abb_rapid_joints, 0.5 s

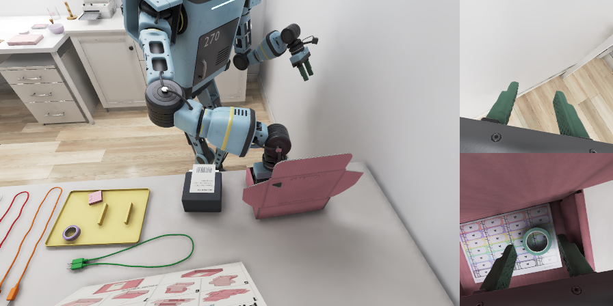R joints 83 45 -82 74 67 -75 78, 571 -372 49, 13 -13 -98, -72 -69 0, 58. L joints 13 6 3 136 7 -95 3, 418 282 116, 62 0 -79, 0 -100 0, 50. Torso joints 482. Base. Camera 693 -789 693, -38 56 -74, 82 57 1
T_ROB_R: MoveAbsJ [83.1,45.1,-82.4,74.1,66.6,-74.7,77.9], vmax, fine, tool0;
T_ROB_R: g_MoveTo 58.4;
T_ROB_L: MoveAbsJ [13.1,6.5,3.2,136.2,6.7,-95.4,2.6], vmax, fine, tool0;
T_ROB_L: g_MoveTo 50.1;
Set_torso [481.7];
Set_base [0.0,0.0,0.0];

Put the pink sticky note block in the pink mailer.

T_ROB_R: MoveAbsJ [87.5,55.4,-82.2,96.5,60.8,-78.0,90.3], vmax, fine, tool0;
T_ROB_L: MoveAbsJ [13.1,6.4,3.2,136.2,6.7,-95.4,2.6], vmax, fine, tool0;
Set_base [0.1,0.0,0.0];
